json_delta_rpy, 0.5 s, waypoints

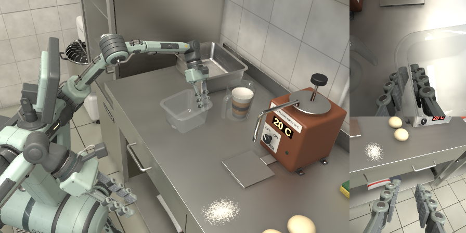R 558 -296 252, 69 19 -70, 26 -97 -1, 28. L 605 361 83, 40 -41 -82, -61 -79 10, 13. Camera 795 -754 918, -21 75 -62, 96 29 3

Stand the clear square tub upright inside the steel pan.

{"right": {"position": {"x": 0.0, "y": -0.1, "z": -0.1}, "rotation": {"roll": 0.0, "pitch": -0.1, "yaw": 0.0}}, "left": {"position": {"x": -0.1, "y": -0.1, "z": 25.5}, "rotation": {"roll": -0.3, "pitch": 0.3, "yaw": 0.0}, "grip": 0.00}}
